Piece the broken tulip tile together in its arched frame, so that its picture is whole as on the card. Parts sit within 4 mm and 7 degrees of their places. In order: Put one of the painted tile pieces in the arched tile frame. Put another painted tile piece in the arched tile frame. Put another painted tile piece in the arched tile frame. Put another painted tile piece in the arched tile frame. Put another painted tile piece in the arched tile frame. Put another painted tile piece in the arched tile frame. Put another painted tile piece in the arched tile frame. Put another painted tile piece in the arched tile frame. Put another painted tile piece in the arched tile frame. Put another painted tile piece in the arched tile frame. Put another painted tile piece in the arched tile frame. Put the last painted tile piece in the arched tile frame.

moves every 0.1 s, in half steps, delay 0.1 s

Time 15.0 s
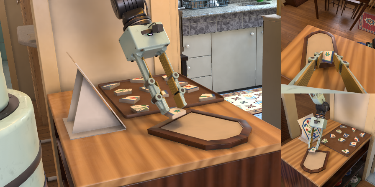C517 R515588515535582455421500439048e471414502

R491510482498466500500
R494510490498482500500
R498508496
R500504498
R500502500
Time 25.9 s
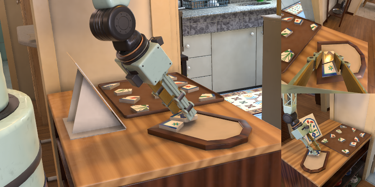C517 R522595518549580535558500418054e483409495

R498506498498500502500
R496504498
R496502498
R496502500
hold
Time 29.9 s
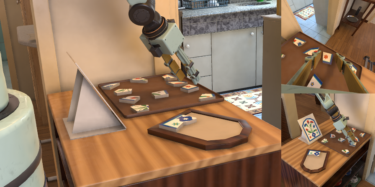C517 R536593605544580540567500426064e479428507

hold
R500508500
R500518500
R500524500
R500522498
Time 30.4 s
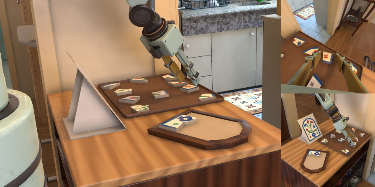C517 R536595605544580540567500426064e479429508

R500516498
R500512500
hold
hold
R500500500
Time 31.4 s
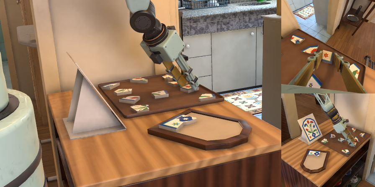C517 R536599605544580540567500426049e479433509

hold
R500492500
R500478500
R500468494500508500500
R499468480500522500500
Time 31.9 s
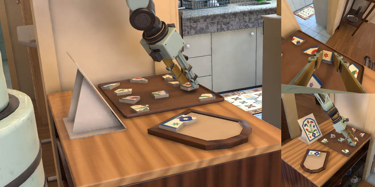C517 R536596605544580540567500425048e479431508

R499476474498528500500
R499486476498526498500
R499496484498518498500
hold
hold
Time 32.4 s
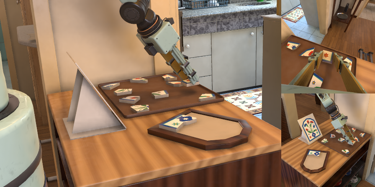C517 R536591600551580531551500414048e474427508

hold
R498498496500506500500
R497494488500514500500
R499492476498528500500
R498492464498540500500
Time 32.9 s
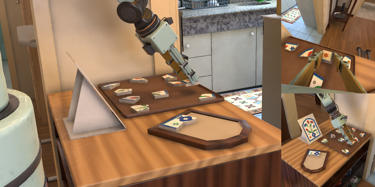C517 R536590597554580526542501409048e472427509

R498494452498554498500
R497492446498564498500
R495494442496568498500
R495494440496570498500
R497496440496570498500
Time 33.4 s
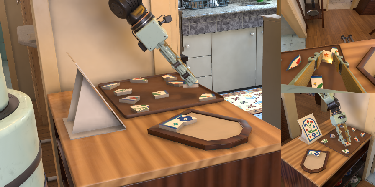C517 R535588583559581493487501401048e467432512

R497498440496570500500
R497498440496568500500
R497500438496568500500
R497500438496570500500
R499500440496570500500
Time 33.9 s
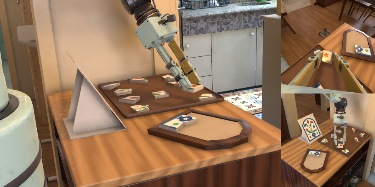C517 R534587569546581463436501423048e472441514

R499500440496570500500
R499502438498570502500
R499502438498570502500
R499502438498570504500
R499502438496570504500
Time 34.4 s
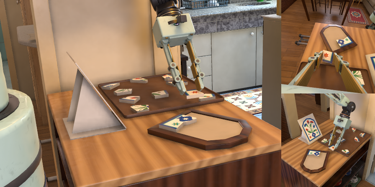C517 R533587553515581443403502477047e486449512

R501502438498570504500
R501504438498570504500
R499506438500568504500
R499508446500562504500
R500506456500552502500
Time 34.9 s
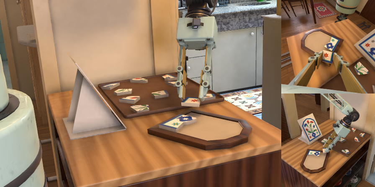C517 R532589537479580445407501537047e505448504

R501508472500536502500
R501512482500518502500
R502512492498508502500
hold
R500502500500500500500
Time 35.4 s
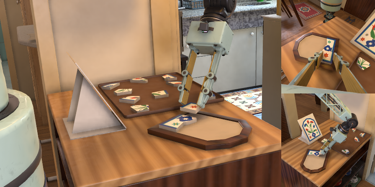C517 R533591531465580451418500558047e515445497

hold
hold
hold
hold
R502508500
R504516500502500498500
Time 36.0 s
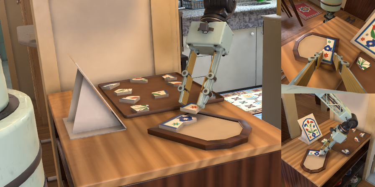C517 R532591531465580451418500557047e515445497

R502518500
R500514500
R500510500
R500504498
R500500496
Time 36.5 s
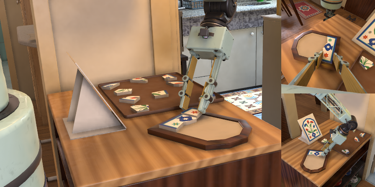C517 R533595531466581451418500557047e516448498

R500500496
R500504498
R500506500
R500506502
hold
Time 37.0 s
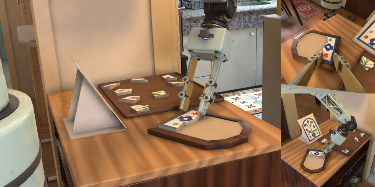C517 R533596531466581452418500557047e516448498

R500502502
R498502502
hold
hold
hold
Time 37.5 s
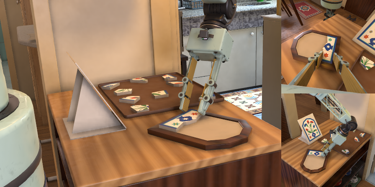C517 R533596531466580451418500557047e516449498

R500502500500500500515
R500502500500500500508
hold
hold
hold
hold
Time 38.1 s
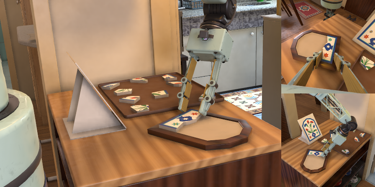C517 R533597531466580451418500557056e516449498

R500498500
R500486500500502500500
R502472502500506500500
R507462512500522500500
R511462523500542500504
R516470533502560502500
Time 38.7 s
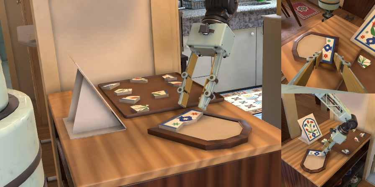C517 R533592532463581454422501563056e517445496

R516478537502570502500
R518484539502574502500
R518486541502574502500
R518490539504574502500
R518492541504574502500
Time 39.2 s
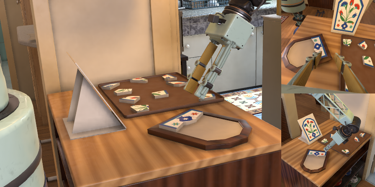C517 R537586542444581482472502596060e529440486

R518494539504574502503
R518494541504574500500
R518496539504574500500
R518496541504574498494
R518500539504574498500
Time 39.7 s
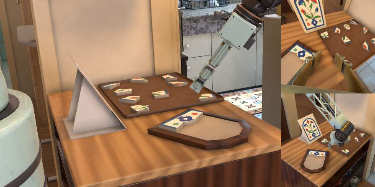C517 R542584554447581525544501590063e534426474

R516500539502574498500
R518502537502570498500
R516504535500566496500
R516506531500562496500
R512506531500558496500
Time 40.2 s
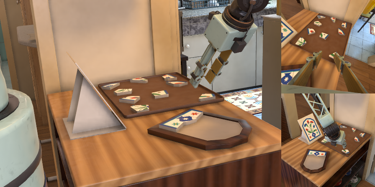C517 R546585565472581552589501546057e527416474

R511506527500552498500
R511506525500546498500
R509508524500542496500
R507510522498540496500
R507510522498538498500
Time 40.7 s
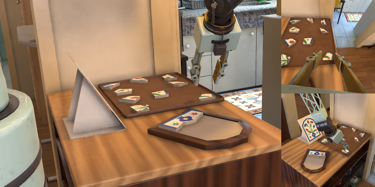C517 R549586571495581558600501508057e520413478

R509512520500536498500
R507516518500532496500
R505518514500526496500
R502520510498516498500
R502518506500508498500
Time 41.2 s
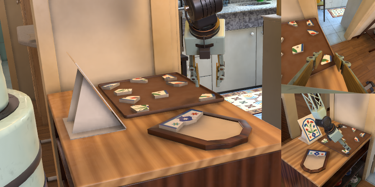C517 R550590576512581557598501478057e512415484

R502510502
hold
hold
hold
hold
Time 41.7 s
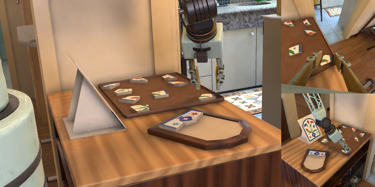C517 R551592576515581556597500475057e511417486

R498510500
R498520502
R500524502
R500520502
R500516500
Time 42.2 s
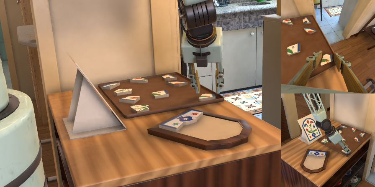C517 R551596577515581556597500475057e512420488

R500514500
hold
R500502498
hold
R500500500500498500476
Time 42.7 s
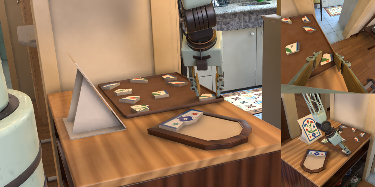C517 R551598576515581556597500475057e512422488

hold
R500500500500500500500
hold
hold
hold
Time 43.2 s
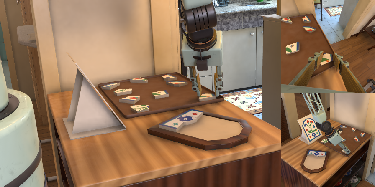C517 R551598577515581556597500475047e512422488

R500492500
R500478500
R498468496500494500500
R495472488500484500500
R495480486500478502500
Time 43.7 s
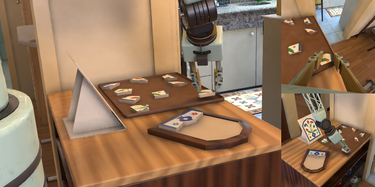C517 R550593576513581557598499480047e512417486

R495490488500480502500
R498498492500488502500
hold
hold
hold
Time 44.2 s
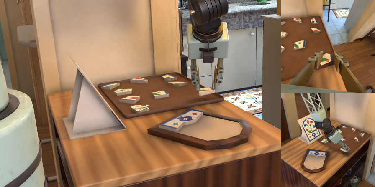C517 R550592574507581558599500489047e515416483

R500498496500494500500
R500494492500488500500
R497492486500480502500
R493494480500472502500
R491494476500464502500
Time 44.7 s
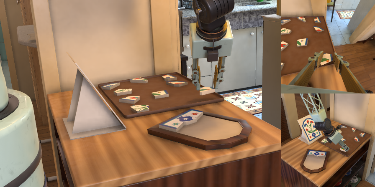C517 R549591572501581558600499500047e518416481

R491494472500458502500
R488494469500454504500
R488494467500452504500
R486496465498446504500
R486496461498440502500
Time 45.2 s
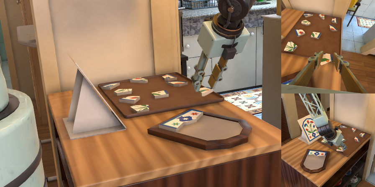C517 R546589564478581554592499539047e526417475

R486496457498436502500
R486494455500434504500
R484496455498432504500
R484498455498430502500
R484498455498430502500
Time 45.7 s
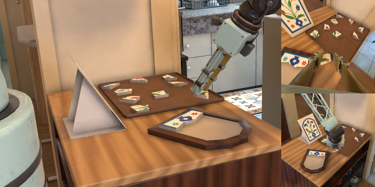C517 R542587552451581532554499584047e534424473

R484498455498432502500
R482500457496432502500
R482498457496430500500
R482500457496430500500
R482498455498430500500
